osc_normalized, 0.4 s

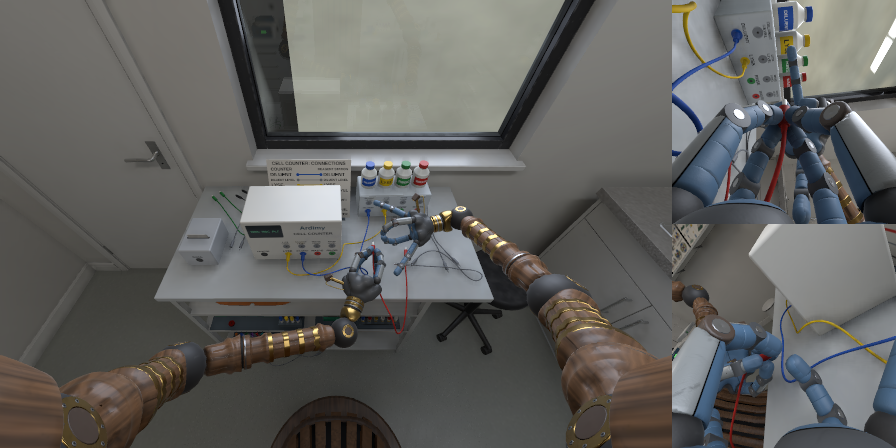R 694 -161 977, -13 97 -18, 12 -17 -98, 13, tips 0 -17 163, 146 0 157, 0 16 163, -146 0 158. L 632 -129 957, 92 -37 7, 19 62 76, 9, tips 0 16 179, 15 0 179, 1 -13 178, -14 0 179. Base. Head 0 50. Camera 115 -3 1741, 64 0 -77, 0 -100 0

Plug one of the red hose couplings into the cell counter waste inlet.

[0.031, 0.160, 0.342, -0.387, -0.121, 0.022, 0.86, 0.000, 0.000, 0.000, 0.000, 0.000, 0.000, 0.000, 0.000, 0.000, 0.000, 0.000, 0.000, -0.084, 0.287, 0.027, 0.416, 0.018, 0.089, 1.00, 0.000, 0.000, 0.000, 0.000, 0.000, 0.000, 0.000, 0.000, 0.000, 0.000, 0.000, 0.000, 0.000, 0.000, 0.000, 0.000, 0.000]
